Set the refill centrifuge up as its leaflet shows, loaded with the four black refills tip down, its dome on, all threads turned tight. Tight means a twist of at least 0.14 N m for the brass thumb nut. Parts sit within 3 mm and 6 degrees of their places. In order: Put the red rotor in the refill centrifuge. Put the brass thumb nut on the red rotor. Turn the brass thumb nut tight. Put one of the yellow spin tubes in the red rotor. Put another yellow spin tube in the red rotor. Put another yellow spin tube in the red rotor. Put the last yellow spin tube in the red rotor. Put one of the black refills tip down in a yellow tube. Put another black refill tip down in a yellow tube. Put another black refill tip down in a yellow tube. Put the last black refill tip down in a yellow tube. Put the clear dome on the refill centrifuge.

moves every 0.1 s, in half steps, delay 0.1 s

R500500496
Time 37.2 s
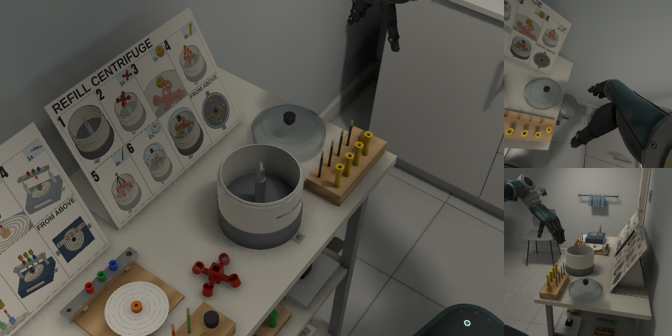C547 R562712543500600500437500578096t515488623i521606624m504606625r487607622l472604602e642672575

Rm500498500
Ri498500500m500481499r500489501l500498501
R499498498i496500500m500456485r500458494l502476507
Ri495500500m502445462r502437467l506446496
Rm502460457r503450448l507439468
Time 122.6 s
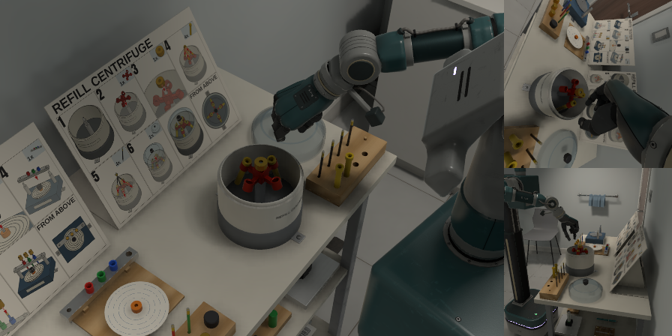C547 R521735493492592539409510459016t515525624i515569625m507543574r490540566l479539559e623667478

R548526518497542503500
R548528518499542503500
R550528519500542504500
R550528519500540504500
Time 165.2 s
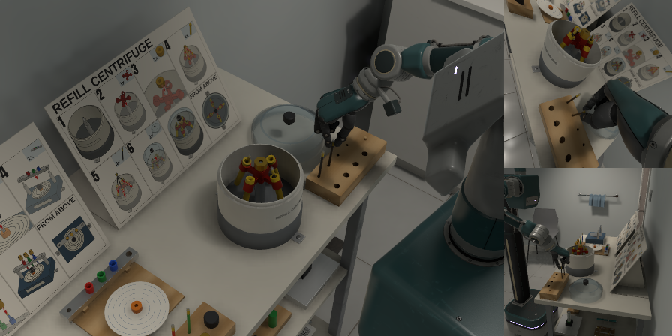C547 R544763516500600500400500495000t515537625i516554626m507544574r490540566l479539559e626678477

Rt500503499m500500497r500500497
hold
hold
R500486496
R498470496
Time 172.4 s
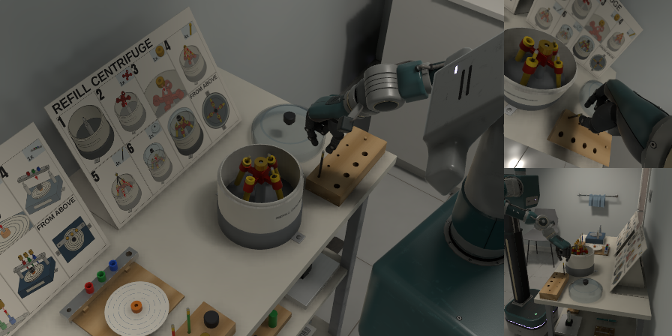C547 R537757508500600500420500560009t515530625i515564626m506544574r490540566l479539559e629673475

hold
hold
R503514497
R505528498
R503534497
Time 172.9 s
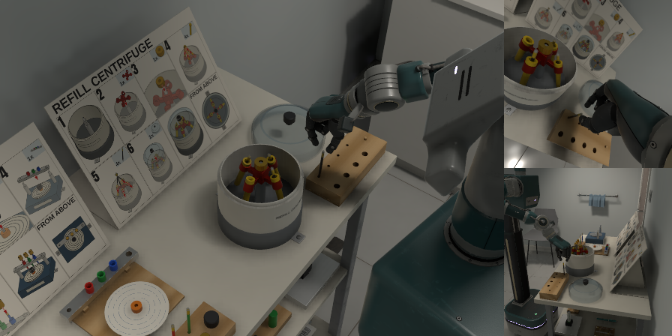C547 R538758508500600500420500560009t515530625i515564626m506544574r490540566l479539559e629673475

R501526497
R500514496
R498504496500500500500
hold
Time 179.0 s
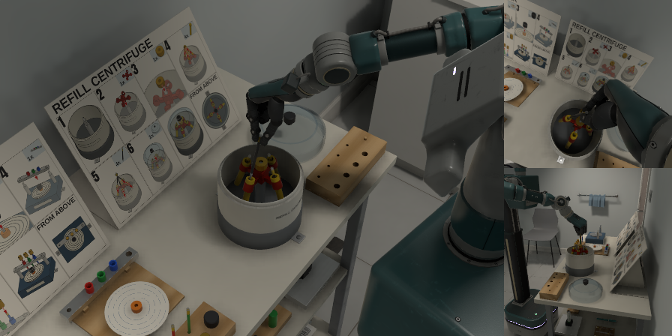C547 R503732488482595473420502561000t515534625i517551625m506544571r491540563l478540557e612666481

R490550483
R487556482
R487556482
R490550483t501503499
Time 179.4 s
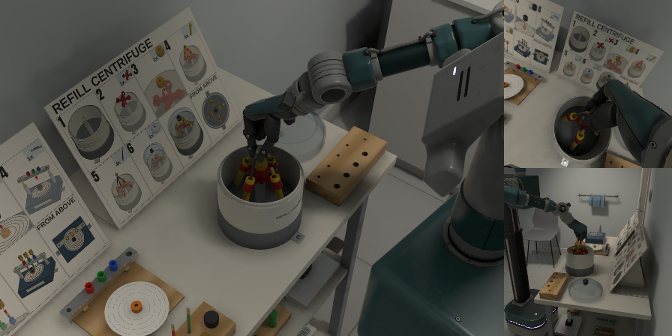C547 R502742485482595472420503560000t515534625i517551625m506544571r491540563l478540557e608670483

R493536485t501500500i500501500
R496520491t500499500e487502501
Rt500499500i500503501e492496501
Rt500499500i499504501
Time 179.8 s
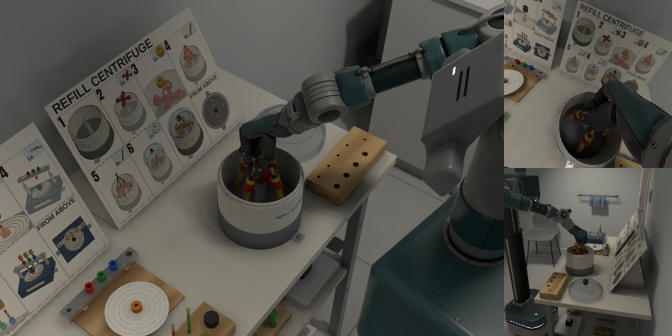C547 R500750483482594472420503560000t515532625i517550625m506544571r491540563l478540557e605673483

Rt500498499i499505501
Rt500493499i498515501m500500501r500500501l500500501
Rt500493499i498516501m500500502r500500502
Rt500496500m500500503l500500501
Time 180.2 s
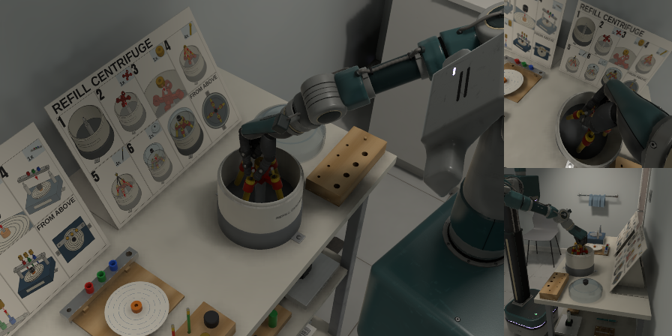C547 R500750483482595473420503560005t515530625i516555627m506544571r491540563l478540557e605673483

Rt500501500i500503499r500500502l500500501
Rt500504500i500499499
R503480503l501499501
R511448515
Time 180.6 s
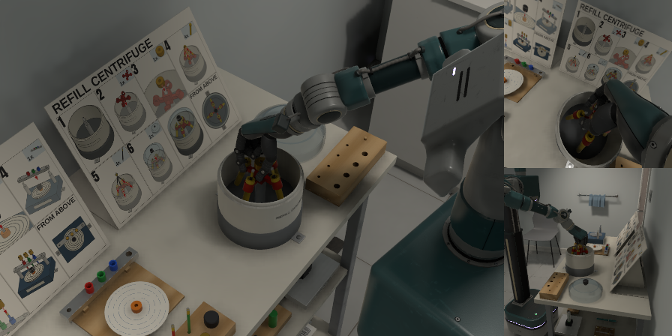C547 R500750483482595473420503561012t515527624i515565626m506544574r491540566l478540559e605673483

R520428530502500499500t500495500i500506500
R527430549503502497500t500490500i500510500
R531458569506504495500
R533494586509506491500
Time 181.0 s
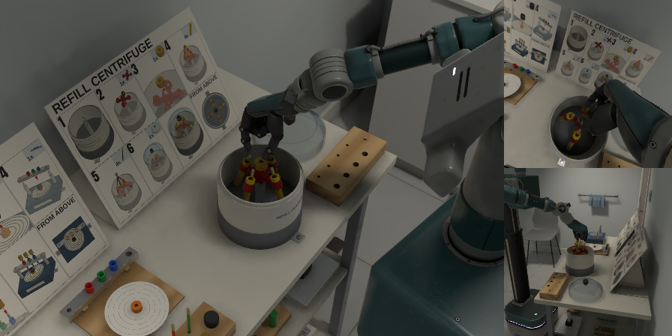C547 R504739489483595474421503561018t515524624i515569626m506544574r491540566l479539559e610668482

R533524593512508488500
R533540593512508488500e486504504
R533544593515508489500
R533546593516508491500
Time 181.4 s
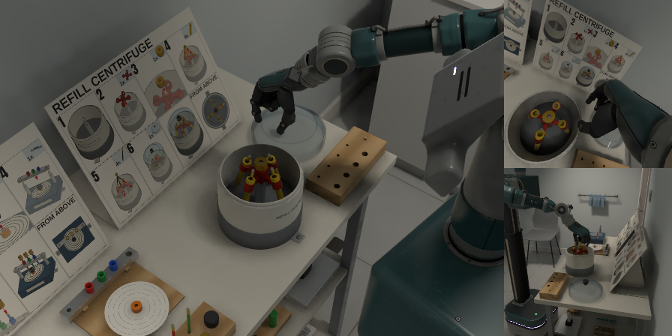C547 R510741508488597481424504565025t515519624i515574626m506544574r491540566l479539559e611668482

R533546593514508492500
R532548591513508490500
R531546592513508490500
R531546592515508489500e459524507
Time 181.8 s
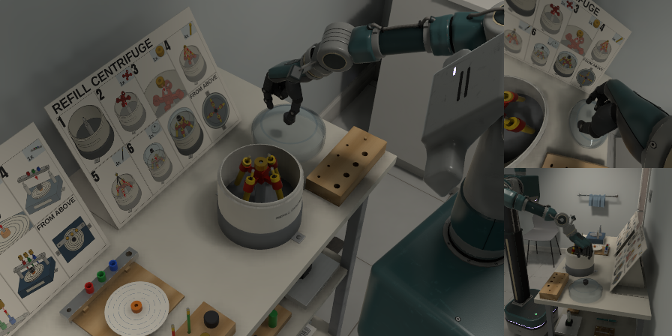C547 R517751529494599490428502569025t515519624i515574626m506544574r491540566l479539559e607671483

R527548580514508492500e460526505
R519554557511506495500e462534504
R514550531e472532502
R507530515504502498500e480520500
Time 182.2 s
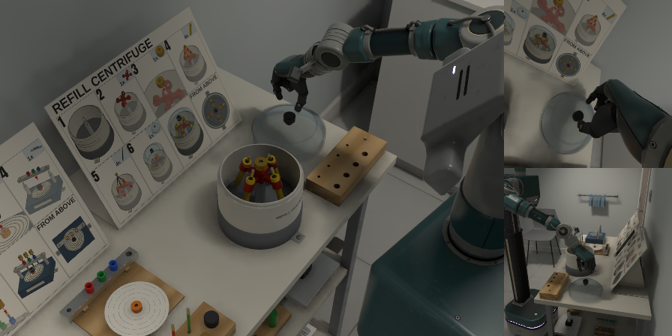C547 R522761546499600498431501573025t515519624i515574626m506544574r491540566l479539559e599677484

Re491510500
R498500496502500499500
hold
R500498496
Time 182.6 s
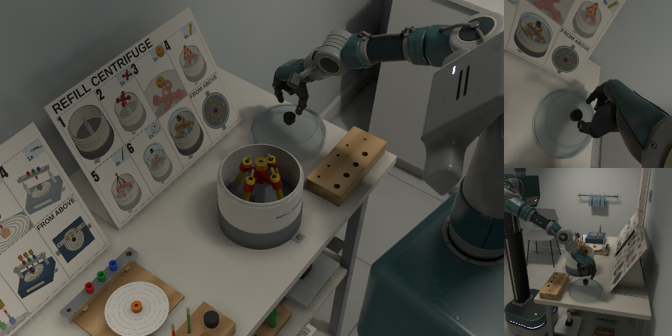C547 R523766548500600500432500573025t515519624i515574626m506544574r491540566l479539559e597679484

hold
R500500496
R500512491
R501524487
R501528487
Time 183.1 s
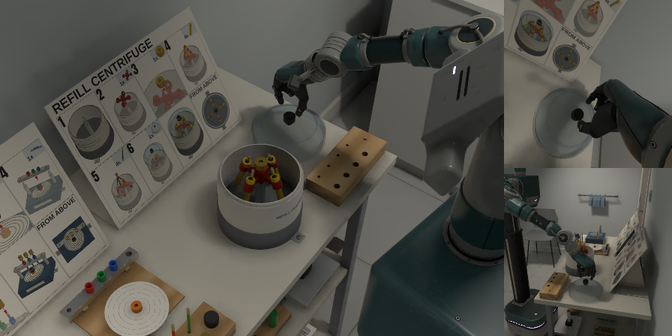C547 R523767548500600500432500573025t515519624i515574626m506544574r491540566l479539559e597680484

R500524491t501503500i500497500
R499518494t501505500i500494500
R499518494t500505500
R500510496t500504500i500494500
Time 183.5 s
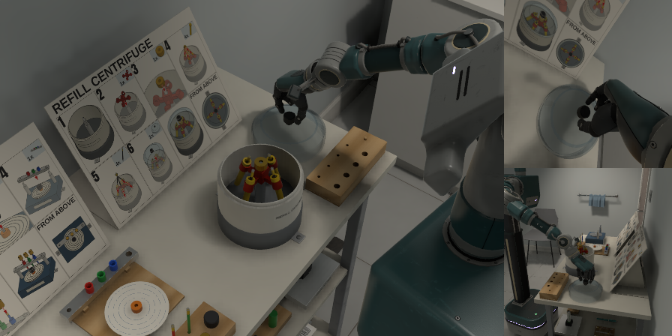C547 R523772547500600500432500573020t515523624i515570626m506544574r491540566l479539559e595682484

Rt500504500i500494500
Ri500494500
Rt500501500
Rt500505499i500493498
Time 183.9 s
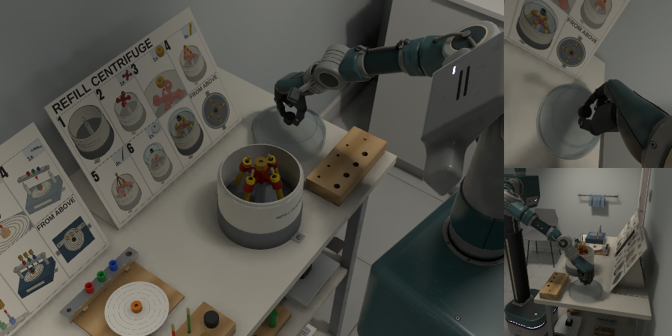C547 R523773547500600500432500573015t515525624i515565626m506544574r491540566l479539559e595683484

Rt501511497i502488496m500500497r500500497l500500498
Rt501516496i502484495
Ri502485495m500500497l501500497
Rt501516496i502484495m500500497r499500497
Rm500500497l501501497
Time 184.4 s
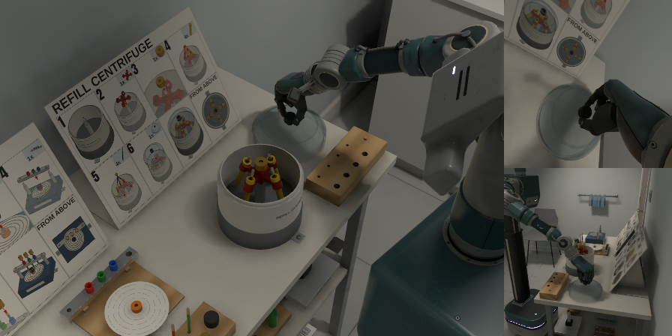C547 R523774547500600500432500573013t515526624i515563625m506544571r491540563l479539557e595683484

Rm500500497r500500497
hold
Rm500500497r500501497l500500498
hold
hold
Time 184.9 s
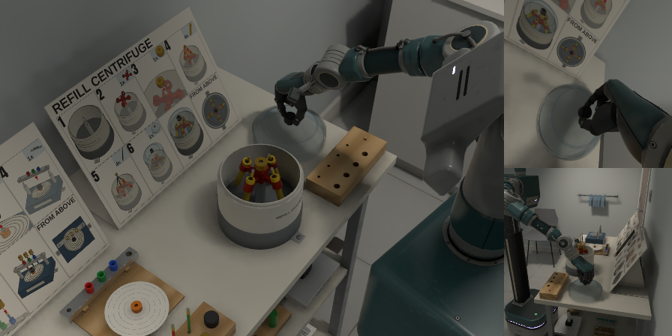C547 R523774547500600500432500573013t515526624i515563625m506544567r490540559l479540554e595683484

R499482494m500500497r500501498l500501499
R499462494
R500432496
R500408496m500501499r499501499l500501499e526454499
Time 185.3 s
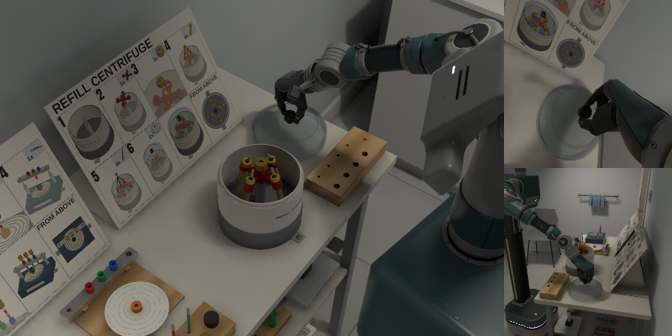C547 R523771546501600500432501573013t515526624i515563625m506544563r490541557l479541552e596682484

R500396496e526452499
R498396495e524456496
R497400493e522460495
R497400488
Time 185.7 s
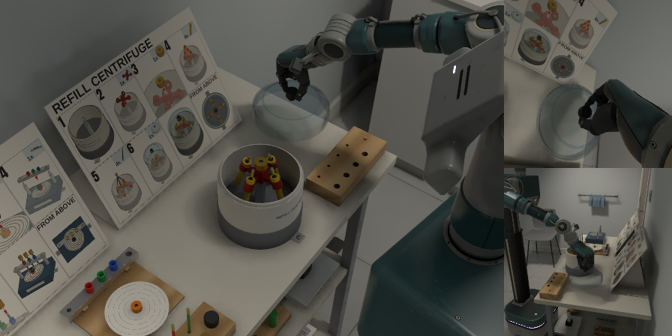C547 R523752546500600500432500573013t515526624i515563625m506545562r490542556l478542551e602672484

R492406473
R486414454
R478434433
R474452418
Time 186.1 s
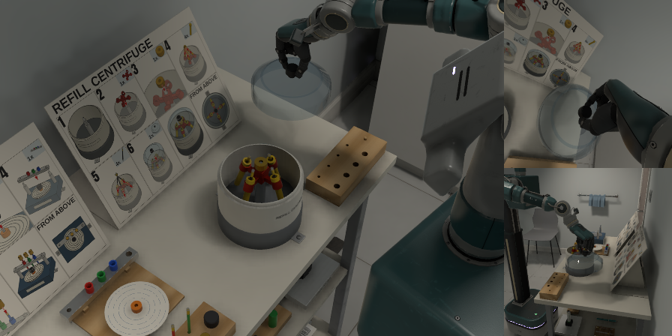C547 R522734542500600500432500573013t515526624i515563625m506545562r490542556l478542551e607664482

R471474408e511480495
R468488405e503482497
R468496405e499486498
R470500404e494494501
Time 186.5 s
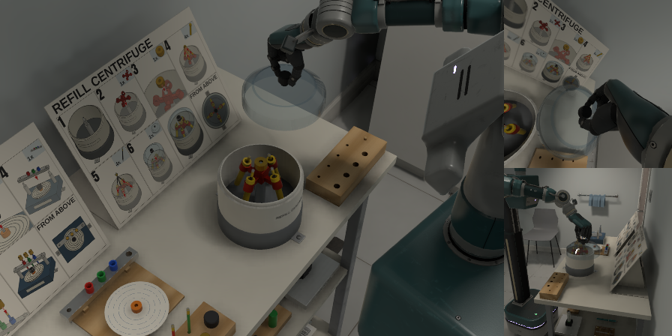C547 R516727525500600500432500573013t515526624i515563625m506545562r490542556l478542551e610660481

R470496404e487492501
R469498402e479492503
R469500402e476494504
R470504406e474494505
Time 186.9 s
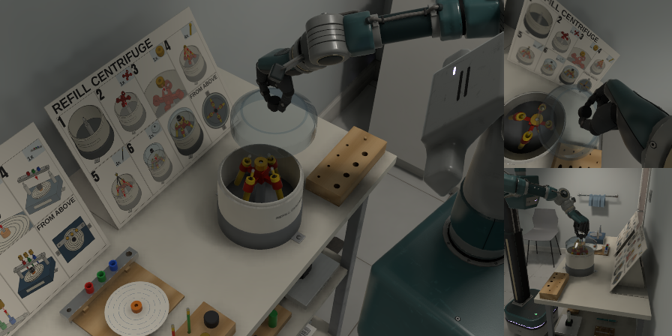C547 R510727505500600500432500573013t515526624i515563625m506545562r490542556l478542551e608658481

R475518421
R482532440
R488540464
R495540480
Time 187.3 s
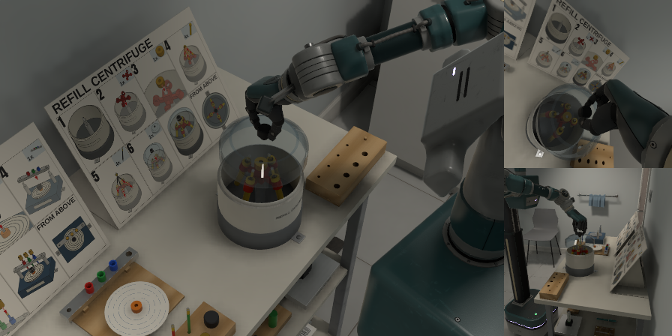C547 R506731490500600500432500573013t515526624i515563625m506545562r490542556l478542551e602658482

R499526492
R500512496
hold
hold
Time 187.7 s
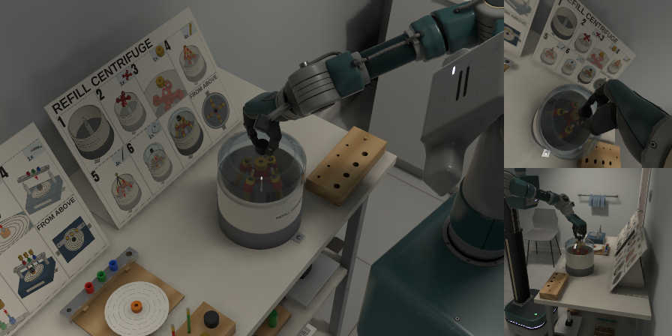C547 R505737488500600500432500573013t515526624i515563625m506545562r490542556l478542551e600661483

hold
hold
hold
R500498500
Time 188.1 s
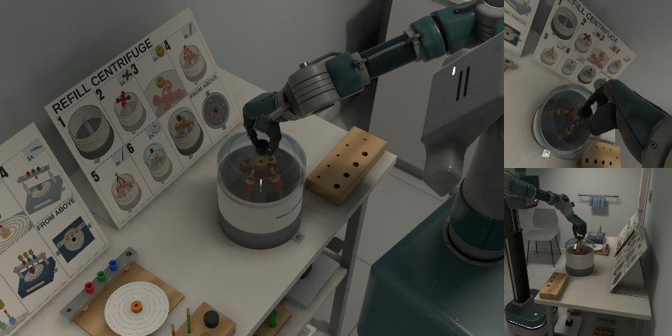C547 R505737488500600500432500573013t515526624i515563625m506545562r490542556l478542551e600661483

hold
R501500497
hold
hold
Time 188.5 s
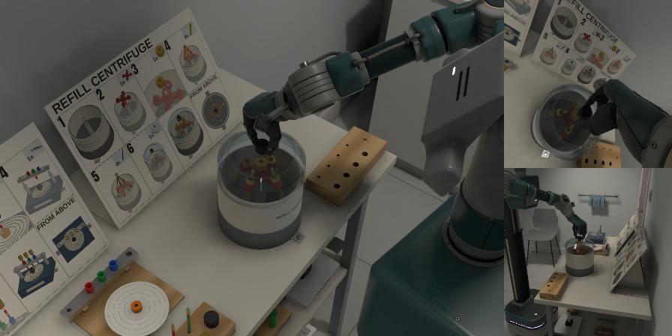C547 R505737488500600500432500573013t515526624i515563625m506545562r490542556l478542551e600661483

hold
R499500498
R497504499
R497506499
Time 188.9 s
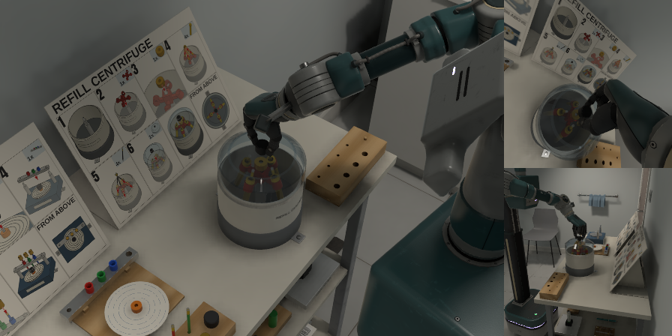C547 R505737488500600500432500573013t515526624i515563625m506545562r490542556l478542551e600661483

R498508496
R500508496
R500508496
R499508498
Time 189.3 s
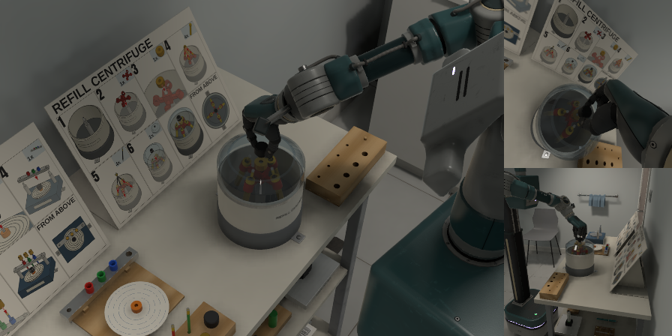C547 R505739488500600500432500573013t515526624i515563625m506545562r490542556l478542551e599662483

R499508498
R498508496
R500508496e496498500
R500506496
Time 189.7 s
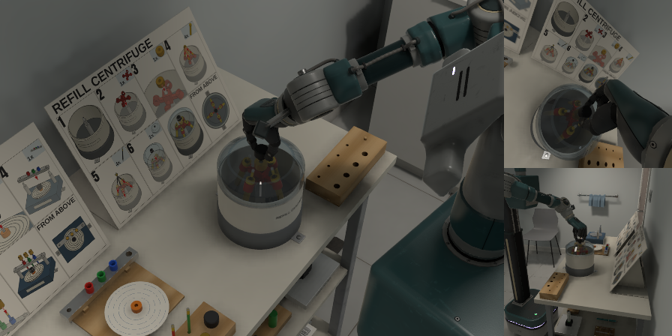C547 R505741488500600500432500573013t515526624i515563625m506545562r490542556l478542551e598664484

R500498496
R501498497
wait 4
Rt501515496i502487496r500501500
Rt501507499i501494499
Rt500499500i500501500r500499500
R499496498r500499500
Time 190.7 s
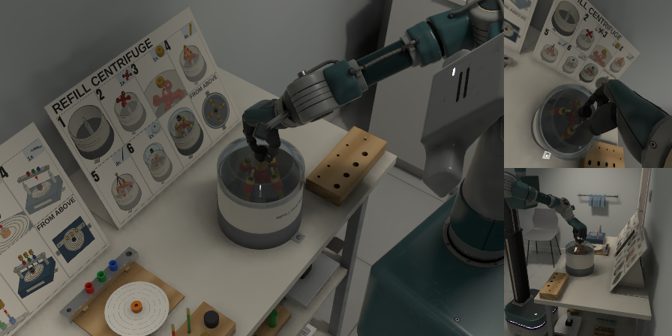C547 R505742488500600500432500573014t515526624i515564626m506545562r490543556l478542551e598663483

Rt500498500i500501500
R498492496t500498500i500502500
R500474496t500496500i500504500
R504452494t500491500i500511500m500499505r500500503l500498504
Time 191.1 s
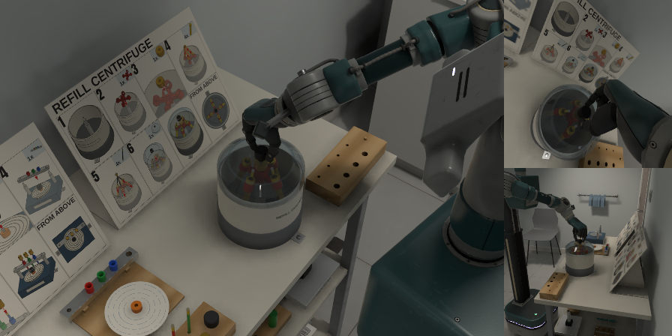C547 R505741488500600500432500573018t515523624i515566626m506545562r490542556l478542551e598663483

R510434489t500490500i500512500m500499506r500499504l500499503
R518424481t500494500m500500506r500499507l501498506
R526420475m500500506l501499504
R528426474m500499505r500500504l501499504
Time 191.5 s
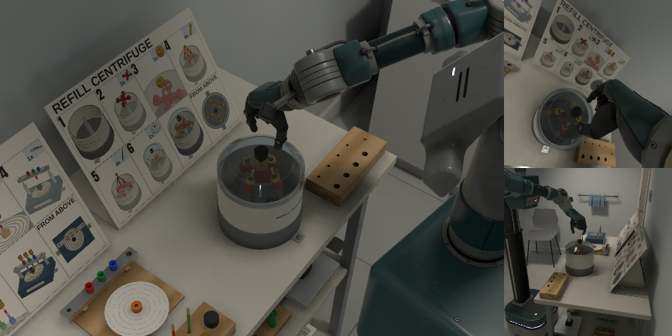C547 R507727486500600500432500573033t515514624i515579626m506545569r490541562l478539556e603658482

R520452482m500499504r500500502
Rr500500502l500500502
R499498498
Rm500500501
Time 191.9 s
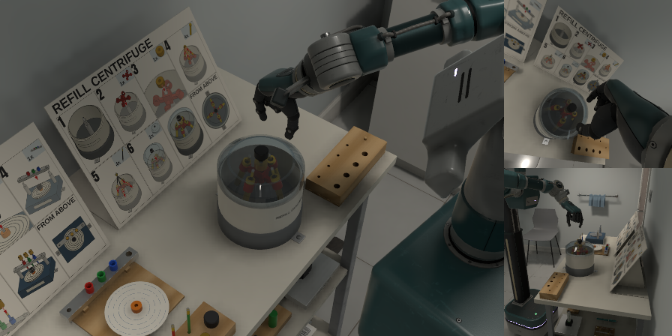C547 R511719483500600500432500573032t515514624i515579626m506544574r490541565l479539559e608655480

hold
hold
hold
hold
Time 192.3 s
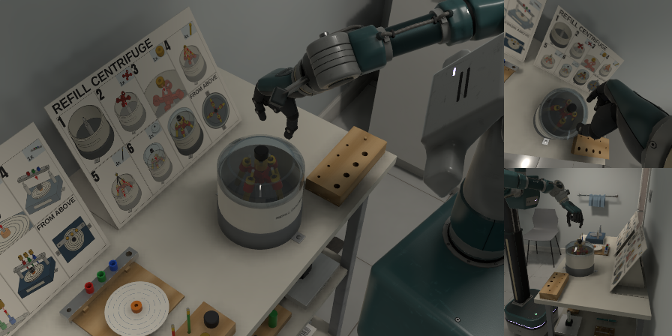C547 R511719484500600500432500573032t515514624i515579626m506543574r490541566l478539560e608655481

hold
hold
hold
hold
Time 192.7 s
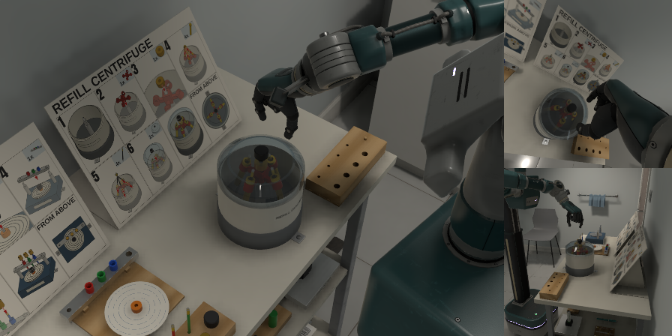C547 R511719484500600500432500573032t515514624i515579626m506543574r490541566l478539560e608655481

hold
hold
hold
hold
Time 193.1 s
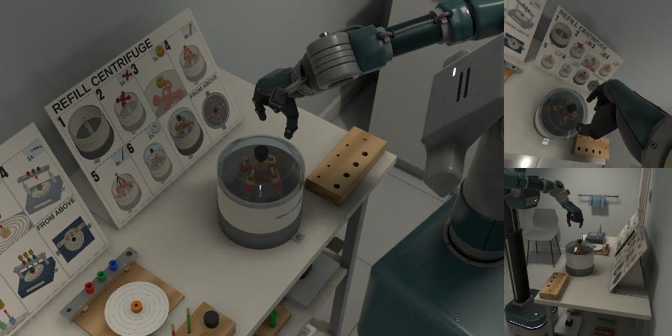C547 R511719484500600500432500573032t515514624i515579626m506543574r490541566l478539560e608655481

done
